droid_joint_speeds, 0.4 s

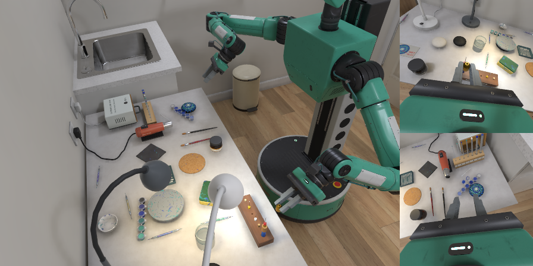R joints 90 50 -84 135 49 -98 -88, 541 -207 960, 69 -15 -71, -21 -98 1, 34. L joints 1 50 22 118 -134 66 12, 583 533 917, 86 4 -51, 5 -100 -1, 16. Torso joints 517. Base. Camera 937 931 1697, -21 -71 -67, -93 35 -8

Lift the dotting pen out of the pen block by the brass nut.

[0.00, 0.00, 0.00, 0.00, 0.00, 0.00, 0.00, 0.69, 0.29, 0.02, -0.28, -0.23, -0.05, -0.07, -0.01, 1.00, 0.000, 0.000, 0.000, 0.000]
